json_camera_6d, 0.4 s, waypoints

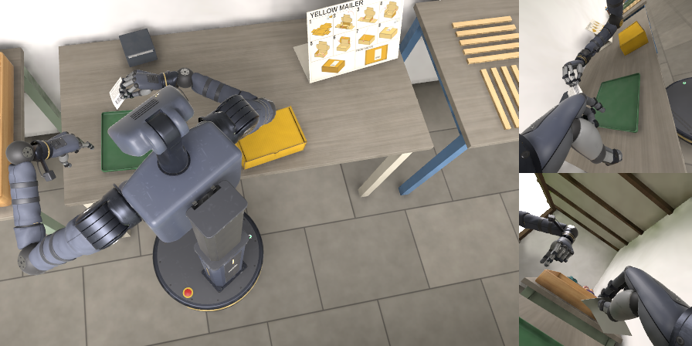R -478 -275 1513, -86 38 34, -43 -18 -89, 0, tips 15 41 124, 20 51 126, 5 52 124, -12 51 121, -27 49 109. L -607 -58 1439, 0 29 96, -74 64 -19, 53, tips 15 0 124, 15 -93 125, 6 -44 74, -10 -40 66, -21 -39 60. Base. Camera 1534, 6 -35 -94
{"right": {"position": [-0.478, -0.275, 1.513], "rotation": [0.279, 0.907, -0.316, -0.429, -0.176, -0.886], "gripper": 0.000, "thumb": [0.015, 0.041, 0.124], "index": [0.020, 0.051, 0.126], "middle": [0.005, 0.052, 0.124], "ring": [-0.012, 0.051, 0.121], "little": [-0.027, 0.049, 0.109]}, "left": {"position": [-0.607, -0.058, 1.439], "rotation": [0.673, 0.708, -0.216, -0.740, 0.644, -0.193], "gripper": 0.053, "thumb": [0.015, 0.000, 0.124], "index": [0.015, -0.093, 0.125], "middle": [0.006, -0.044, 0.074], "ring": [-0.010, -0.040, 0.066], "little": [-0.021, -0.039, 0.060]}, "base": [0.000, 0.000, 0.000]}

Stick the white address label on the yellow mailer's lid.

{"right": {"position": [-0.488, -0.221, 1.490], "rotation": [0.349, 0.887, -0.303, -0.417, -0.143, -0.898], "gripper": 0.000, "thumb": [0.016, 0.052, 0.119], "index": [0.020, 0.043, 0.123], "middle": [0.005, 0.051, 0.124], "ring": [-0.012, 0.050, 0.121], "little": [-0.027, 0.049, 0.109]}, "left": {"position": [-0.607, -0.058, 1.439], "rotation": [0.673, 0.708, -0.216, -0.740, 0.645, -0.193], "gripper": 0.053, "thumb": [0.015, 0.000, 0.124], "index": [0.015, -0.093, 0.125], "middle": [0.006, -0.044, 0.074], "ring": [-0.010, -0.040, 0.066], "little": [-0.021, -0.039, 0.060]}, "base": [0.000, 0.000, 0.000]}
